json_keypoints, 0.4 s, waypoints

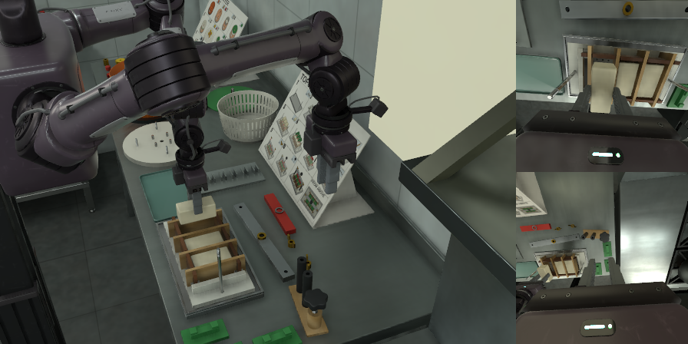R 526 -341 392, 0 1 -100, -1 -100 -1, 24. L 346 1 141, 0 0 -100, -1 -100 0, 40. Base. Camera 123 -1076 1008, 28 77 -58, 94 -35 -2
{"right": {"points": [526.3, -341.8, 512.1, 526.3, -319.3, 392.2, 525.9, -363.0, 391.9]}, "left": {"points": [345.9, 1.6, 261.4, 345.2, -29.0, 141.5, 346.0, 31.5, 141.3]}, "base": [0.0, 0.0, 0.000]}

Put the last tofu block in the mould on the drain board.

{"right": {"points": [525.8, -341.9, 512.1, 525.8, -319.4, 392.3, 525.4, -363.0, 392.0]}, "left": {"points": [345.1, 1.7, 246.8, 344.5, -28.4, 127.0, 345.4, 30.5, 126.7]}}
